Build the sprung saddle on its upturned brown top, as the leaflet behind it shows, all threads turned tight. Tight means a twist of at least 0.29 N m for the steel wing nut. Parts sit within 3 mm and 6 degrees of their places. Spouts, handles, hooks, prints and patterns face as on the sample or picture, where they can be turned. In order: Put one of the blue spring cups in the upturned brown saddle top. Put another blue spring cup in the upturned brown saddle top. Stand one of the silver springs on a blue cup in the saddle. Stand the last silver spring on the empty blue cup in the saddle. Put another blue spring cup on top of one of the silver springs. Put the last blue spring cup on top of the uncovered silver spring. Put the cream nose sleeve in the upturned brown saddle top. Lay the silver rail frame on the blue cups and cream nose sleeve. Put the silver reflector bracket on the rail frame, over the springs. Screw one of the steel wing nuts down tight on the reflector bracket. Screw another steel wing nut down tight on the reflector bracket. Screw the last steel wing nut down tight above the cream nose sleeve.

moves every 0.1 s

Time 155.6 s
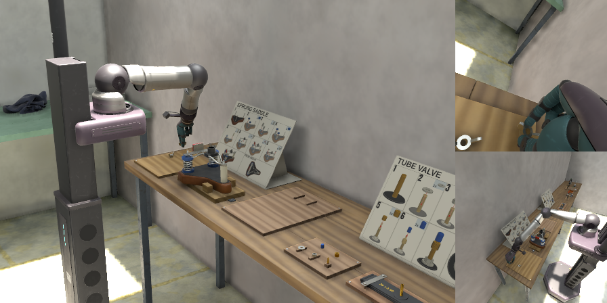C518 R446702887500600501471499596005t515532624i516559626m506544569r490541561l479541555e470602788

R508469436499505500500e515430472
R508470434500505500500e506428475
R507471433499505501500e496426479
R508471432500504501500e487427482
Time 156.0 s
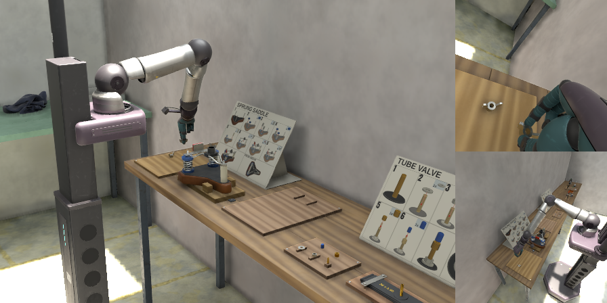C518 R449692865500600501477499597005t515532624i516559626m506544569r490541561l479541555e472576779

R508472433499504500500e481432484
R508473433500504500500e482441480
R507474433499505500500e487451473
R508475432500505500500e492458465
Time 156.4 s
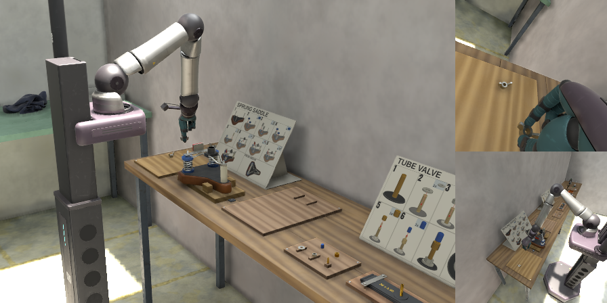C518 R452682843500600501482499598005t515532624i516559626m506544569r490541561l479541555e466554773

R508475432500505500500e495464458
R508476432500505500500e496468453
R508477432499504500500e495471449
R508479432499504500500e494474446
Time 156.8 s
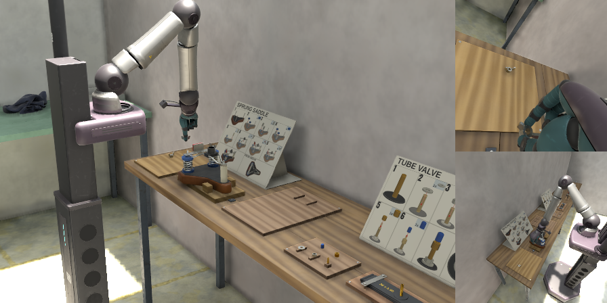C518 R455674820501600501488499599005t515532624i516559626m506544569r490541561l479541555e464541759

R508481433500504500500e492477446
R507485435500504501500
R506493446500504501500
R504506463
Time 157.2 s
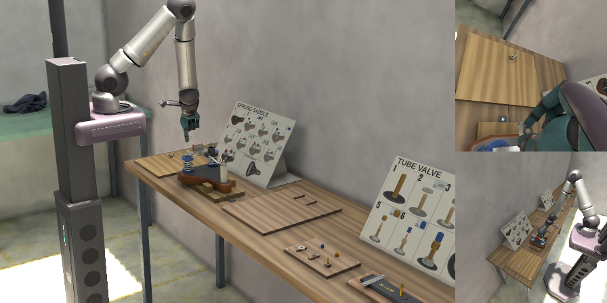C518 R458669799500600501493499600005t515532624i516559626m506544569r490541561l479541555e461535741

R502512481
hold
hold
R499500499
